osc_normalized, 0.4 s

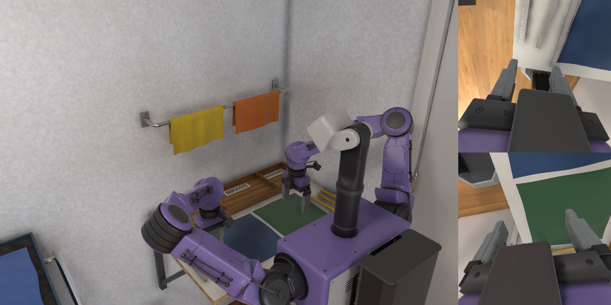R 419 -189 163, 0 0 -100, 100 0 0, 94. L 422 184 149, 0 0 -100, 0 -100 0, 53. Base. Camera -457 699 1001, 74 -50 -45, -57 -82 -3

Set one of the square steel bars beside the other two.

[0.000, 0.000, 0.000, 0.000, 0.000, 0.000, -1.00, 0.097, -0.296, -0.374, 0.000, 0.000, 0.000, 0.32, 0.000, 0.000, -0.001]
